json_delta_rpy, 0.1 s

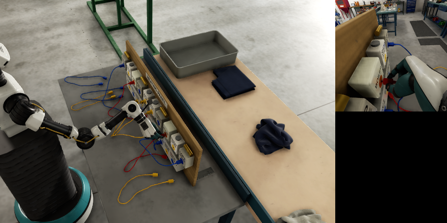R 551 -594 197, 57 -32 -76, -48 -88 0, 2, tips 12 34 124, 17 57 126, 6 45 63, -10 43 56, -22 42 51. Base. Camera -165 -1383 1506, 48 50 -72, 75 -66 4

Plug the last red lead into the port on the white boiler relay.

{"arm": {"grip": 0.00}}
